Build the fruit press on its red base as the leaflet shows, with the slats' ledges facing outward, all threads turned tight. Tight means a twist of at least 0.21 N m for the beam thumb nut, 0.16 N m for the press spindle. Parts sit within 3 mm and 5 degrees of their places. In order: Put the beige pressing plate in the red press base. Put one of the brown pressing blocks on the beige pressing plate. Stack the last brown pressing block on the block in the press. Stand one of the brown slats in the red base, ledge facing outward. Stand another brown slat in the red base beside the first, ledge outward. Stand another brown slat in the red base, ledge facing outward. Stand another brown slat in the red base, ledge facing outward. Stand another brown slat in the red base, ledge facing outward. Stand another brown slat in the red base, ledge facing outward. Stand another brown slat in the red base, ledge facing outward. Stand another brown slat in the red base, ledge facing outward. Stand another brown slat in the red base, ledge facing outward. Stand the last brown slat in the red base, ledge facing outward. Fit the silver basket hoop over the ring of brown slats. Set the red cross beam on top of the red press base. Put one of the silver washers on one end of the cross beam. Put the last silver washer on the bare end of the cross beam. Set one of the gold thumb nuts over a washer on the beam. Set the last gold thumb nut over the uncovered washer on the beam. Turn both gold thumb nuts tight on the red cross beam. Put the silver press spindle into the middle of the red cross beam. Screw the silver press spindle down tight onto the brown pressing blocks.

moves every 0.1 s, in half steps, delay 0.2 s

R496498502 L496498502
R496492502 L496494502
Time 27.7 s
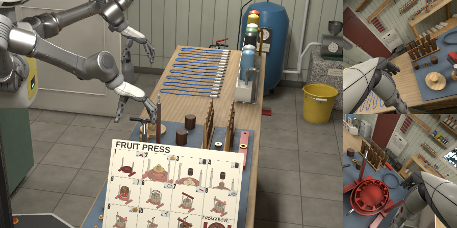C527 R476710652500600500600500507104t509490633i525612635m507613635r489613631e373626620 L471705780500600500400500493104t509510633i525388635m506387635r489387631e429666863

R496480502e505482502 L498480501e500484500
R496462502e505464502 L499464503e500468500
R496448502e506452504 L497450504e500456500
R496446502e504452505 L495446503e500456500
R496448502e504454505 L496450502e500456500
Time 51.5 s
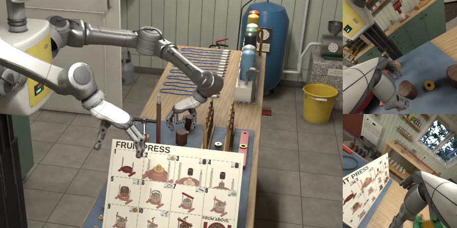C527 R470690568500600500598500481104t509490633i525612635m507613635r489613631e362606564 L520758729500600500600500502065t512490634i525409636m507409635r489457571e482683778

L498524500t500498500i500502500m500502500r500500501
L498524500t500493499i500505499m500505499r500500499
L496522501t499507501i501499500m500499501r500500501
L496514503m500499500
L498510502
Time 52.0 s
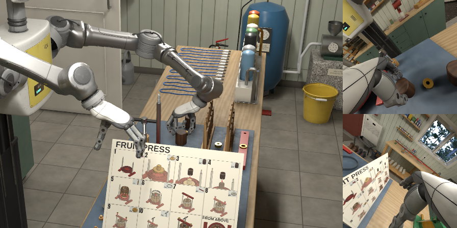C527 R470690568500600500598500481104t509490633i525612635m507613635r489613631e362606564 L520765728500600500600500502049t514480633i525415635m507415635r489457571e482687776

Lt500502500i500499500m500499500
hold
hold
Lt501496500i500504500m500503500
Lt501495500i500505500m500507500
Lt501495500i500505500m500505500
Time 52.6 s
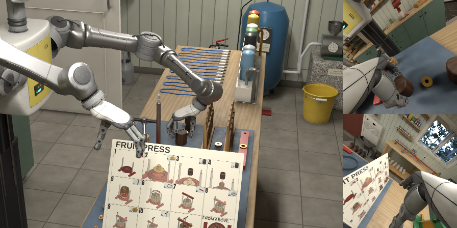C527 R470690568500600500598500481104t509490633i525612635m507613635r489613631e362606564 L520767728500600500600500502056t513485634i526413635m507413635r489457571e482688776

Lt501495500i500505500m500505500
Lt501496500i500505500m500505500
Lt500500499i500505500
Lt501485497i499507499m500506498r500500499
Lt503468491i498513496m500512495r500500497
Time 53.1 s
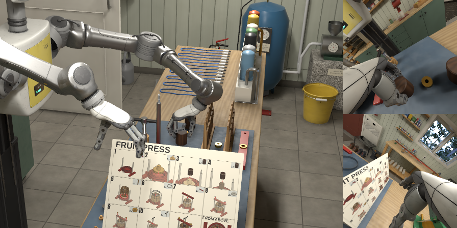C527 R470690568500600500598500481104t509490633i525612635m507613635r489613631e362606564 L520767728500600500600500502043t514480634i526420636m507421636r489457571e482688776

Lt505457485i498518495m499517493
Lt504460487i498519495r500500497
L496488501t504461487i498521495m499519494r500500497
L498468500t503464488m500518494r500500497
L499448486t503469490i497517496m500515495r500500497
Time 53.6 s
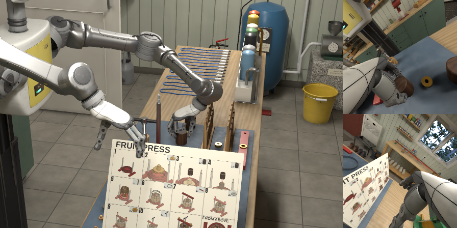C527 R470690568500600500598500481104t509490633i525612635m507613635r489613631e362606564 L520767728500600500600500502039t514476634i526421635m506422635r489456568e482688776

L503436461t502475493i498514497m500512496r500499497e513468473
L499432433t501480496i498511498m500509498r500499497e519466451
L495434413t501483496i499510498m501507498r500499497e519470439
L488438405t500485497i498508498m501506498e516474436
L477440405t500486497r500499498
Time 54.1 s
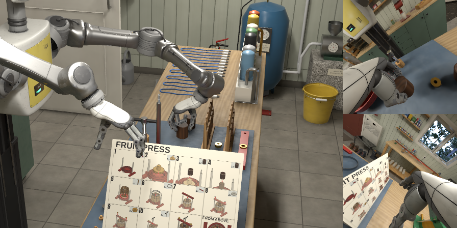C527 R470690568500600500598500481104t509490633i525612635m507613635r489613631e362606565 L520752718500600500600500502040t514477634i526421635m506422635r489455563e485680770

L464444407t500484497i498509498m500507498
L450448412t501476494i498513498m500511497r500498499
L441452416t502471492i498516497m500513496e506480456
L431458420t502470492e505478460
L429468426t502471492
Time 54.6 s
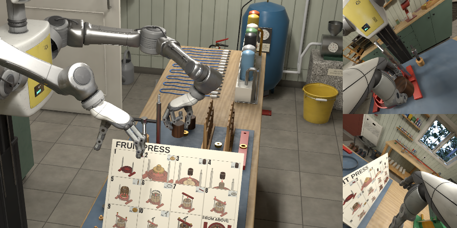C527 R470690568500600500598500481104t509490633i525612635m507613635r489613631e362606565 L512738693500600500600500502040t514478634i526421635m507422635r489454560e487674757

L428476435t502473493i498514497m499512497
L435488448t501475493i498513497m500511497
L443504460t501476494m500510497
L459514475t501478494i498512497m500509497
L477522488t501479495
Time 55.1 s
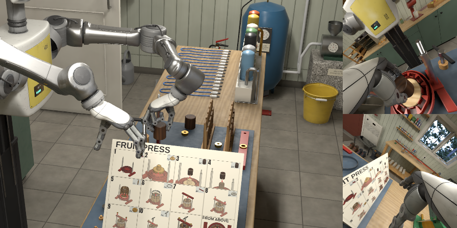C527 R470690568500600500598500481104t509490633i525612635m507613635r489613631e362606565 L494732675501600500600499502040t514477634i526421635m507422635r489453560e488672751

L491518496t501480496i498511498
L496508501t501478495
Lt501477494i498512497
Lt501477494
Lt501477494
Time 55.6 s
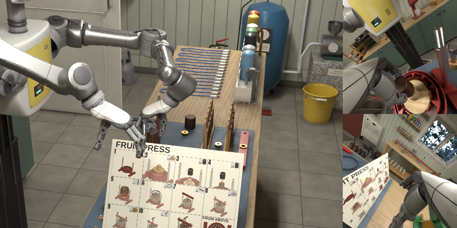C527 R470690568500600500598500481104t509490633i525612635m507613635r489613631e362606565 L490736672500600500600500502040t514478634i526421635m506422635r489453560e488675749

Lt501476494i498513498m500510497
Lt501474493i498514497m500511496
L501500506t501473493
Lt501474493
L499498504t501474493m500511497
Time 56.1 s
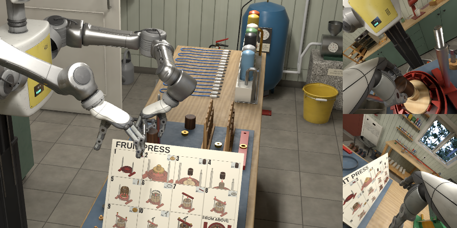C527 R470690568500600500598500481104t509490633i525612635m507613635r489613631e362606565 L490736672500600500600500502040t514477634i526421635m506422635r489453560e488675750

Lt501475493
Lt500475493m500510497
Lt500475494
L496500499502500500500t500476494i499513497e500498488
L495504497t500476494e500496482
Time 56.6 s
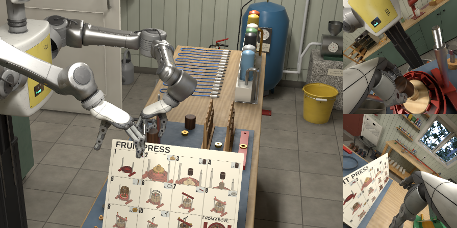C527 R470690568500600500598500481104t509490633i525612635m507613635r489613631e362606565 L490736672500600500600500502040t514477634i526421635m506422635r489453560e488675750

L498510498t500476494
L498512500t500477494
L496510503t500478495i498512498m500509498
L496504503t500478495
Lt500478495
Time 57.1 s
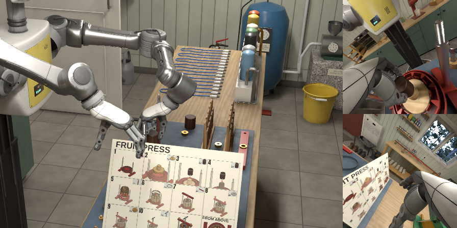C527 R470690568500600500598500481104t509490633i525612635m507613635r489613631e362606565 L490739671500600501600500502040t514477634i526421635m506422635r489453560e487675748

L498498502t499479495
Lt499480495i498511497m501509497
Lt499481496i498511498m501508498
Lt499486497i499508498m500506498
Lt500495500i500503500m500502500
Lt500500499i500499500m499500500
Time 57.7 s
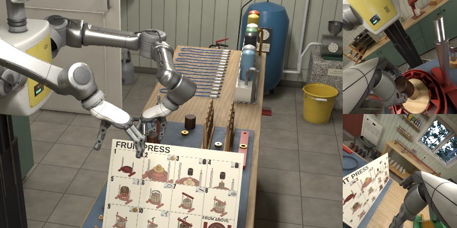C527 R470690568500600500598500481104t509490633i525612635m507613635r489613631e362606565 L490739671500600501600500502040t514478634i526421635m507422635r489453560e487676748

Lt500501500m500499500
Li500499500
L498500502i500499500m500499500
Lt500502500i500497500m500497500
Lt499506500i500494500m500493500r500501503
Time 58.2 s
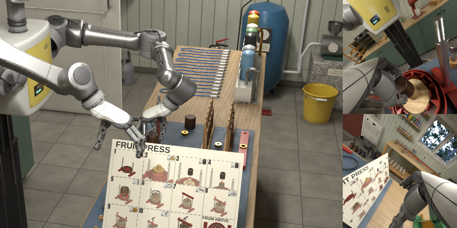C527 R470690568500600500598500481104t509490633i525612635m507613635r489613631e362606565 L490739671500600501600500502044t514480634i526419636m507421635r489453560e487676748

Lt499509500i499491500m500491500r500503506
Lt499508500i499492500m500491500r500503507
Lr500502507
Lr500501505
hold
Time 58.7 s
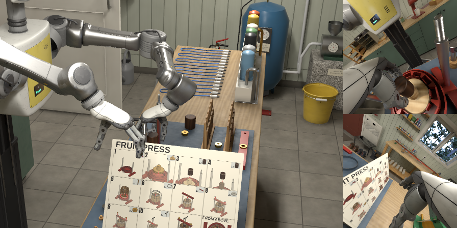C527 R470690568500600500598500481104t509490633i525612635m507613635r489613631e362606565 L490739671500600501600500502063t512489634i526410636m507410636r489456567e487676748

Lr500500502
L496494503
L497474505
L503454507500498500500
L529446523500494500500
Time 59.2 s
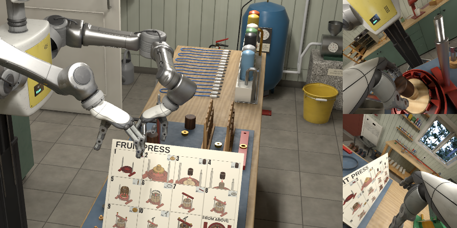C527 R470690568500600500598500481104t509490633i525612635m507613635r489613631e362606565 L490739671500600501600500502065t512490634i525409636m507409636r489457571e487675748

L557454542500490500500
L578478566500484500500e501482535
L584502584500482500500e498496543
L580518595500480500500e495510550
L569526601500480500500e494516552
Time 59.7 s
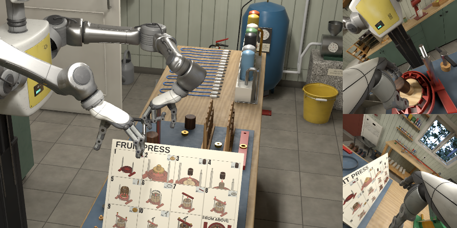C527 R470690568500600500598500481104t509490633i525612635m507613635r489613631e362606565 L503729682500600501599500511065t512490634i525409636m507409636r489457571e488670757

L558532607500478498500e491514561
L546532611500476498500e487512570
L539530615500476498500e483514571
L531530618500478500500e479516569
L528530621500478500500e477510568
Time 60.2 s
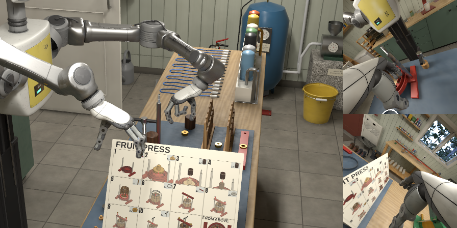C527 R470690568500600500598500481104t509490633i525612635m507613635r489613631e362606565 L520737709500600500595500531065t512490634i525409636m507409636r489457571e484673775

L522534622502476500500e474510566
L519532621502478498500e475512560
L517532619500480498500e477512551
L514534613500482500500
L512534604500484500500
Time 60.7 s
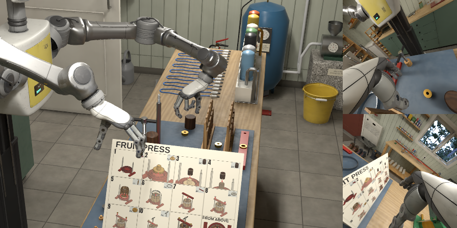C527 R470690568500600500598500481104t509490633i525612635m507613635r489613631e362606565 L527746740500600500587500550065t512490634i525409636m507409636r489457571e477676793

L510536584500488500500
L509536566502490500500
L504532540
L500526518502498498500
L499514504
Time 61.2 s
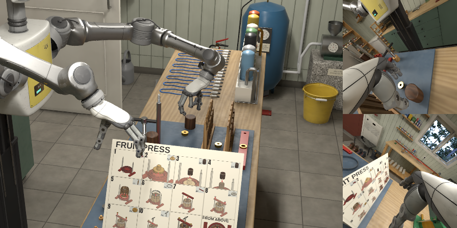C527 R470690568500600500598500481104t509490633i525612635m507613635r489613631e362606565 L530755763500600500580501560065t512490634i525409636m507409636r489457571e474681799

hold
L498498500500500500500
hold
hold
hold
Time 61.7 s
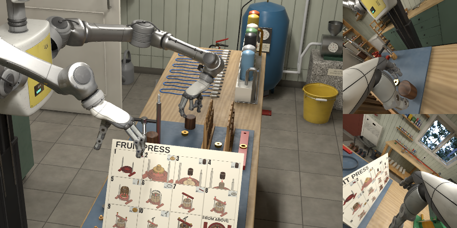C527 R470690568500600500598500481104t509490633i525612635m507613635r489613631e362606565 L530758764500600500580500560065t512490634i525409636m507409636r489457571e474682799

hold
L496498499
L495498497
hold
hold
hold
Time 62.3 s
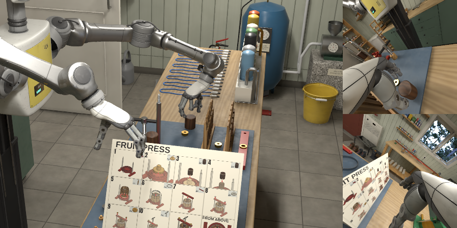C527 R470690568500600500598500481104t509490633i525612635m507613635r489613631e362606565 L530758764500600500580500560065t512490634i525409636m507409636r489457571e474682799

L496506499t501497500i500503500m500504500
L496514499t500496500i500501500m500502500
L496522499t501483498i500508499m500508498r500500498e507510484
L498524498t500498500i500502500m500502500r500500501
L498524498t500494500i500504500m500504500r500500499
L496520501t499506501i500499501m500498501r500500501
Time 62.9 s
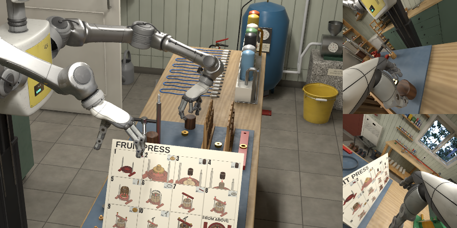C527 R470690568500600500598500481104t509490633i525612635m507613635r489613631e362605565 L530762763500600500580500560049t514480633i525414635m506415634r489457570e474683797

L496514501
L498510500i500499500
hold
hold
hold
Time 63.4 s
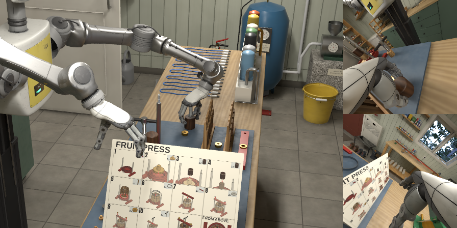C527 R470690568500600500598500481104t509490633i525612635m507613635r489613631e362606565 L530767763500600500580500560056t513485634i525413636m507413635r489457571e474686796

L496498501t501496500i500504500m500504500
Lt501494500i500507500m500507500
Li500505500m500505500
Lt501495500i500505500m500505500
Lt501496500i500505500m500505500
Lt500499500i500501500m500501500
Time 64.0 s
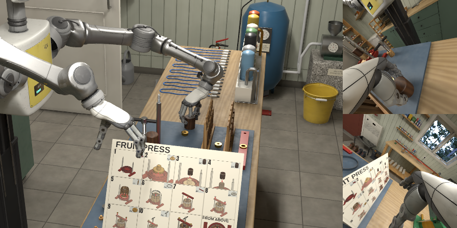C527 R470690568500600500598500481104t509490633i525612635m507613635r489613631e362606565 L530767763500600500580500560043t514480635i526421636m506421636r489457571e474686796

Lt501484497i499507499m500507498r500500498
Lt503468491i498514496m500513495r500500497
L498486498t504461486i498519494m500518493r500500497
L497466493t503465488i498519495m500516494r500500497
L495444474t503466489i498520495m500518494r500500497
L490430447t503468490m499517495r500500497e510464498
L485424421t502470491i498518496m499516495r500500497e513462491
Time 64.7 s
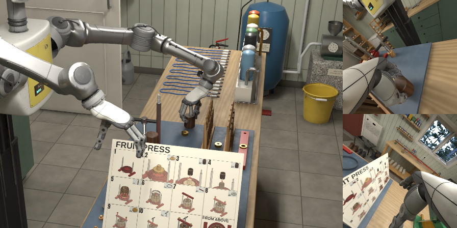C527 R470690568500600500598500481104t509490633i525612635m507613635r489613631e362606565 L530762762500600500580500560039t514476634i526421635m507421635r489457567e474683798

L481426404t502474493i498515497m499513496r500499497e517466480
L478428398t501478495i498513498m500510497r500499497e516472477
L473432393t501482496i499511498m500509498r500499497e519474470
L469436394t501484496i499510498m501508498r500499498e518476468
L467438394t501485497i499509498m501507498r500499498e519474464
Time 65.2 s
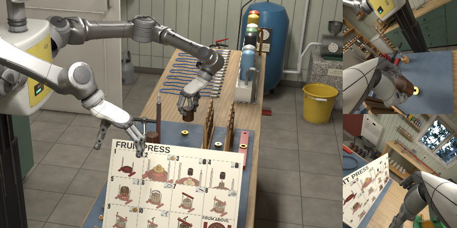C527 R470690568500600500598500481104t509490633i525612635m507613635r489613631e362605565 L526744739501600500580499560040t514477634i526421636m506422635r489456563e477673795

L463440395t500485497r500498499
L457442396t501479495i498512497m500510497
L453446397t502475494i498513498m499511497
L450450398t502474493i498514497e517478452
L443454397t502473493m500511496e517480450
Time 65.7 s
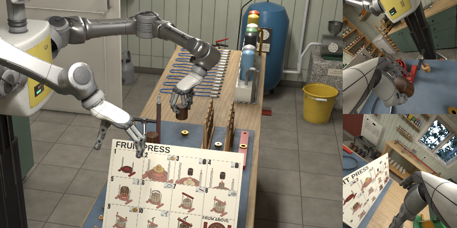C527 R470690568500600500598500481104t509490633i525612635m507613635r489613631e362606565 L517728711501600501580499560040t514478634i526422635m507422635r489453560e481667786

L438460400t502474494m500511497e516484448
L432468403t502476494i498513497e514488448
L431476409t501476494m500510497e512490449
L436490425t501478495i498512497e511496453
L444506442t501479495m500509497e507506464
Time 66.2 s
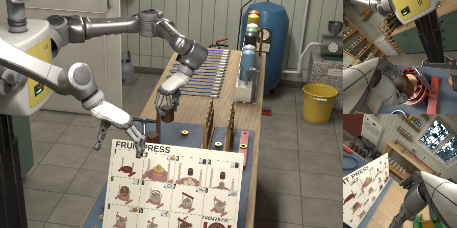C527 R470690568500600500598500481104t509490633i525612635m507613635r489613631e362605565 L501718684501600501580499560040t514478634i526421636m506422635r489453560e485662773

L458516461t501480496i499511498e505514475
L476524480t501480496m500508498e501516485
L491520496t501479496
L494510501t501479496i498511498
L496500503t501481496
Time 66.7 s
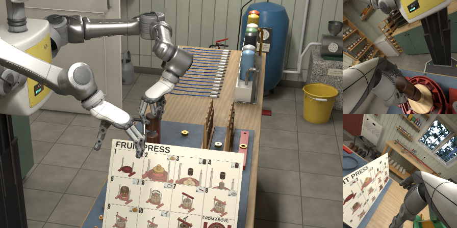C527 R470690568500600500598500481104t509490633i525612635m507613635r489613631e362606565 L490722672500600500580499560040t514478634i526421636m506422635r489453560e487664767

Lt501482496i498510498
Lt501483496m500507498
Lt501484497
Lt501484497i499509498
L499500506t501482496i499510498m500508498
Lt501481496
Lt501481496i498511498
